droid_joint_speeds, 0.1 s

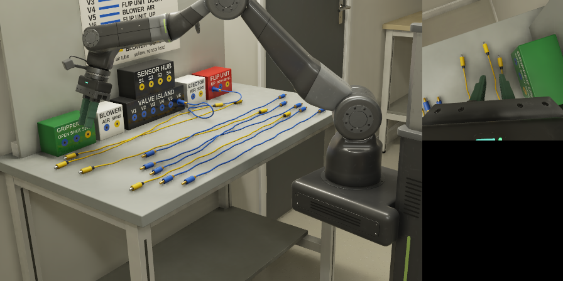R joints -40 54 44 17 68 -51, 617 460 103, 2 37 -93, 100 -8 -1, 26. Torso joints 406. Base. Camera -733 1213 589, 70 -63 -35, -68 -73 -4

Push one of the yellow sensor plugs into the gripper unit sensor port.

[-0.21, 0.38, -0.60, 0.07, 0.24, -0.30, 0.76, 0.000, 0.000, 0.000, 0.00]
